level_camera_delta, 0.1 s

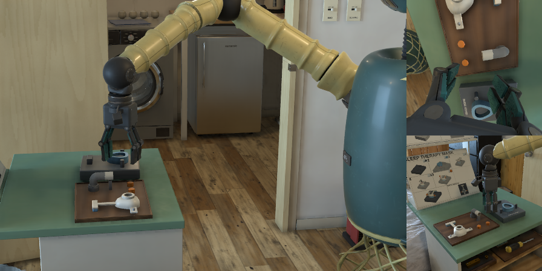R -218 593 1769, 0 100 1, -96 0 28, 71. Camera 683, 0 29 96, 100 -1 0

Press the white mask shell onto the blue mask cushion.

R511499445499523500500
